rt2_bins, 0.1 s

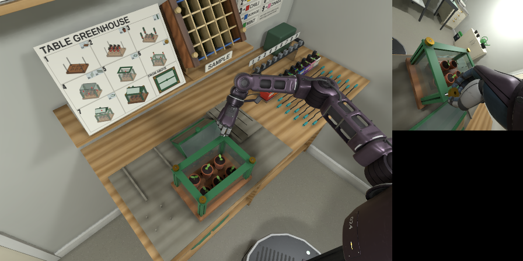R 547 -263 193, 16 0 -99, 0 100 0, 16, tips 13 23 104, 20 52 105, 4 51 105, -9 36 47, -18 35 43. Base. Camera 470 301 926, 20 -57 -80, -94 -35 2

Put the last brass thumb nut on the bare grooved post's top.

0 128 128 127 127 128 128 250 128 128 128 128 128 128 128 128 128 128 128 128 128 128 128 128 128 128
